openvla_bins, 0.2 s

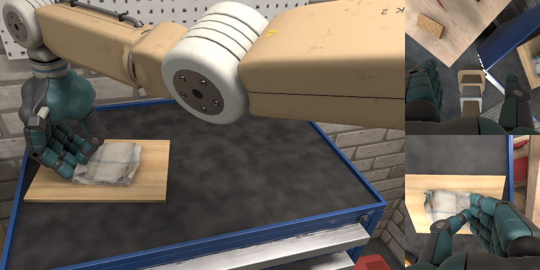R -256 36 682, -2 80 60, -100 0 -3, 0, tips 0 -14 181, 43 5 184, 14 5 184, -14 5 184, -43 5 184. L -366 102 373, -4 79 61, 50 -51 70, 156, tips 0 97 180, 43 -93 183, 14 -93 183, -14 -93 183, -43 -93 183. Camera 1456, 4 -79 -61

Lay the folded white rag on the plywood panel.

128 129 128 128 128 128 0 128 128 128 128 128 128 128 128 128 128 128 128 128 128 128 128 128 128 128 128 128 255 128 128 128 128 128 128 128 128 128 128 128 128 128 128 128
